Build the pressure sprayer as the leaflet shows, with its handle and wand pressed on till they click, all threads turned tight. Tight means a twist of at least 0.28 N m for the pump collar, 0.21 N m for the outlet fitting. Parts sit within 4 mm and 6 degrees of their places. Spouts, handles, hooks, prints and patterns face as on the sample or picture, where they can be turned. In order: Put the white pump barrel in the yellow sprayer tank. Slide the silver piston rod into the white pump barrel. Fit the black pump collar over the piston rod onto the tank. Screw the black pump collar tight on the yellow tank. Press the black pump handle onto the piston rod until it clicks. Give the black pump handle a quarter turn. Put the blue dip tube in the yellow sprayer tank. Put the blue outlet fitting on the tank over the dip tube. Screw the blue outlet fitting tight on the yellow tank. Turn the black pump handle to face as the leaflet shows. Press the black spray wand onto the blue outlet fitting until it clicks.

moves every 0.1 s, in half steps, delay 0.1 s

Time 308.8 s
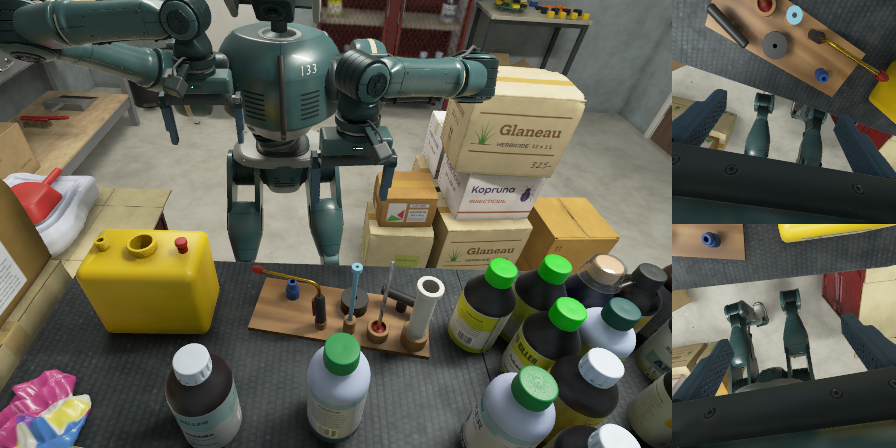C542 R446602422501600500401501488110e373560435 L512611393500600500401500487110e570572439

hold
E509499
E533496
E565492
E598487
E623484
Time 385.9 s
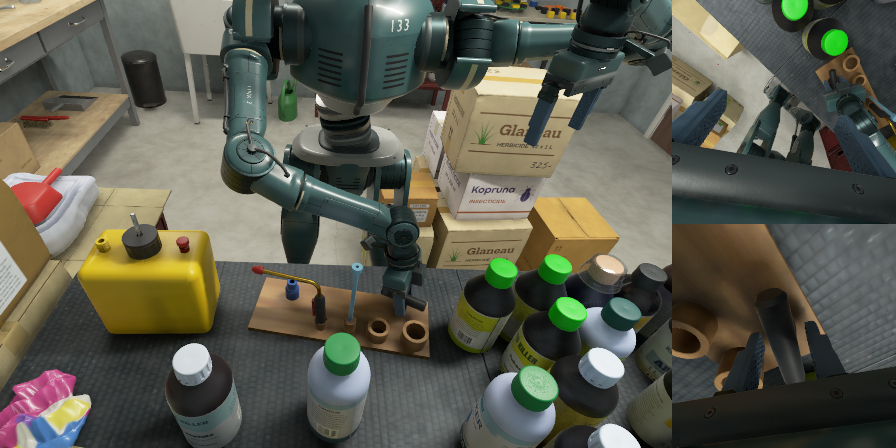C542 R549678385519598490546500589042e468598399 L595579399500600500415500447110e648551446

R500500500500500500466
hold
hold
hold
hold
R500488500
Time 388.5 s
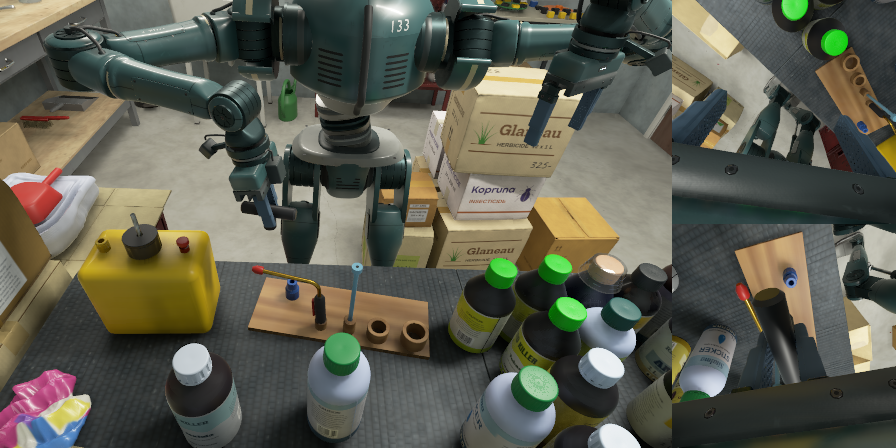C542 R476622390521598496516500599022e398567423 L595579399500600500415500447110e648551446

R396472508501490502500e456490592
R397472508502490499500
R397470506502490499500
R397472506501490502500
R399474505501490502500
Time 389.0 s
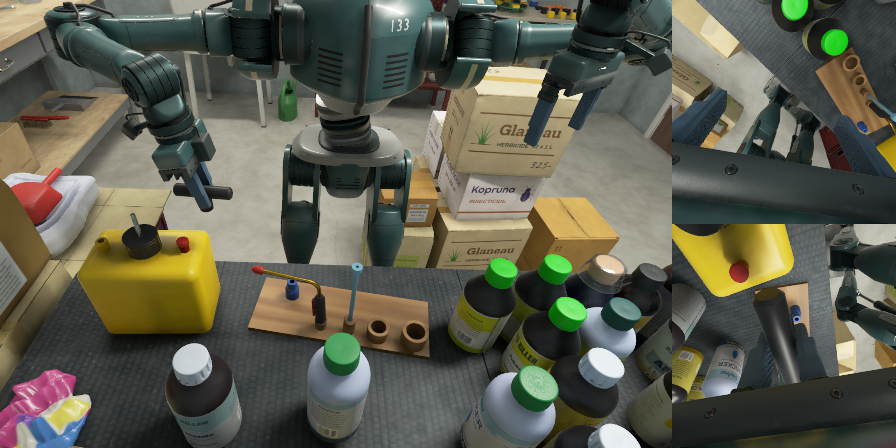C542 R447614392521598499506500600022e386564448 L595579399500600500415500447110e648551446

R405474505501490502500
R418476505500492500500
R440484504500494500500
R463490503
R484496501
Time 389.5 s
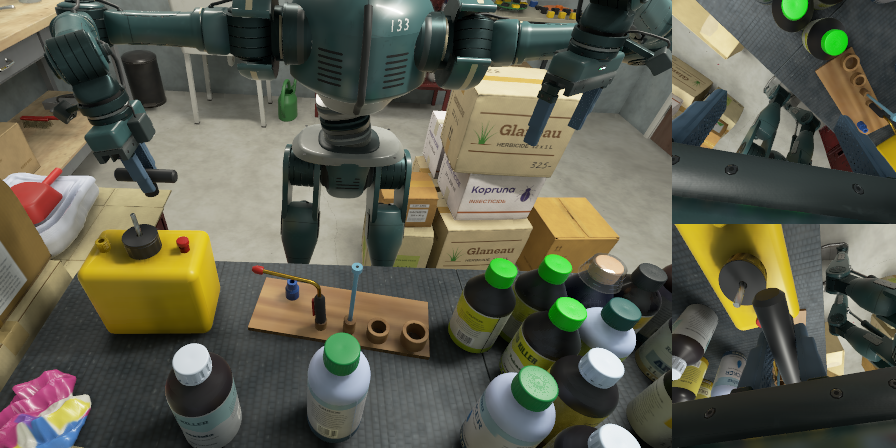C542 R426608394521598500499500600022e384565462 L595579399500600500415500447110e648551446

R496498499
hold
hold
R497502490500498500500
R493504477
R488508462500496500500
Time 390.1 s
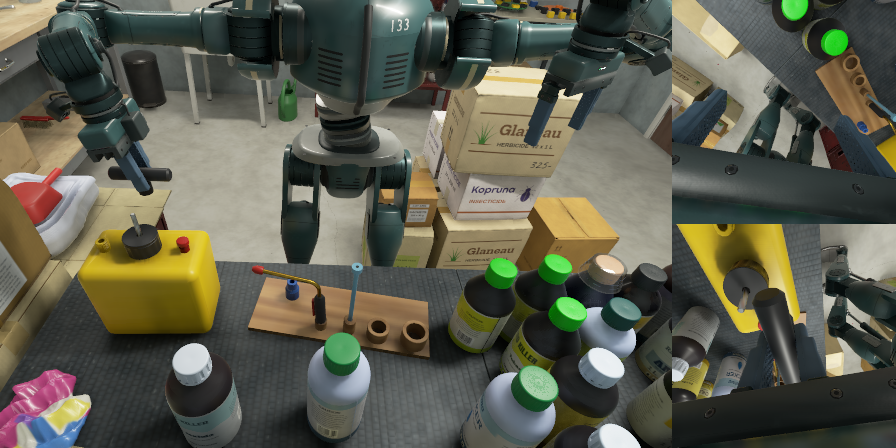C542 R424608393521598500498500600022e384565462 L595579399500600500415500447110e648551446

R487510452
R489512457498496501500
R491512471
R494512489
R499512498
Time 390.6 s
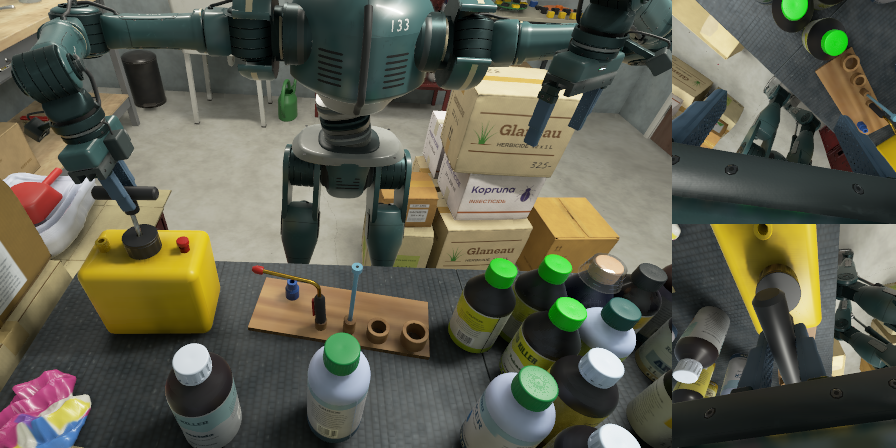C542 R421610383521598501495500600022e385565454 L595579399500600500415500447110e648551446

R500514500
R500514500
hold
R500502500
hold
